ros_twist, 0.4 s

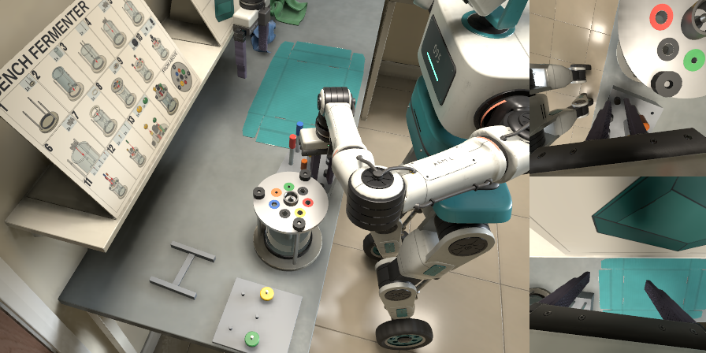R 550 -240 232, 0 0 -100, -39 -92 0, 128. L 364 81 99, 0 0 -100, 99 14 0, 30. Base. Camera 501 791 973, 1 -63 -77, -100 -2 0

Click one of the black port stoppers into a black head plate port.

right_twist: {linear: {x: 0.000, y: 0.000, z: 0.000}, angular: {x: 0.00, y: 0.00, z: 0.00}}
right_gripper: {position: 0.128}
left_twist: {linear: {x: 0.000, y: 0.000, z: -0.009}, angular: {x: 0.00, y: 0.01, z: 0.00}}
left_gripper: {position: 0.030}
cmd_vel: {linear: {x: 0.000, y: 0.000}, angular: {z: 0.000}}
